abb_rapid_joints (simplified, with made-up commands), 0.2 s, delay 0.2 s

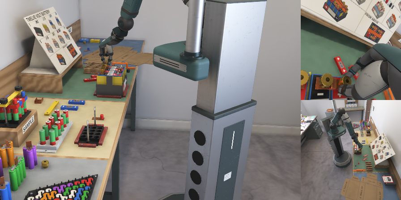R joints -14 37 121 -15 -1, 556 142 952, 0 -1 -100, 97 25 0, 7, tips 15 30 125, 17 60 126, 7 45 70. Torso joints 746. Base. Camera -884 1055 1431, 71 -60 -37, -63 -77 4
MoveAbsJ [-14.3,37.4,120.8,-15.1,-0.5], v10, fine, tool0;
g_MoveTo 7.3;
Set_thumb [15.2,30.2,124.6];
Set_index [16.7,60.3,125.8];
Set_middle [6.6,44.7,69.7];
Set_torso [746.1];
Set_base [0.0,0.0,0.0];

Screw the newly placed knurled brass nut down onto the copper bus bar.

MoveAbsJ [-14.3,37.3,120.8,-15.0,-0.5], v10, fine, tool0;
g_MoveTo 14.6;
Set_thumb [14.3,25.3,124.3];
Set_index [17.7,65.1,125.6];
Set_middle [6.6,44.7,68.9];
